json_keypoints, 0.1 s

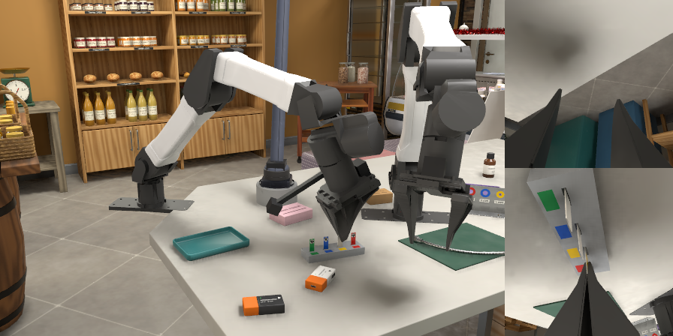R 271 158 36, -19 39 -90, -89 -46 -1, 0. L 399 287 92, 36 -15 -92, 33 94 -2, 48. Camera 1107 150 397, -95 -18 -27, -18 98 -2
{"right": {"points": [293.4, 111.2, 144.3, 279.4, 162.2, 36.0, 261.7, 152.9, 35.8]}, "left": {"points": [355.8, 305.0, 202.9, 410.5, 319.6, 91.7, 387.9, 255.1, 93.1]}}

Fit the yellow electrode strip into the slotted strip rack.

{"right": {"points": [293.2, 111.0, 139.4, 279.2, 161.8, 31.2, 261.5, 152.5, 30.9]}, "left": {"points": [355.7, 305.1, 202.7, 410.3, 319.6, 91.4, 387.7, 255.2, 92.9]}}
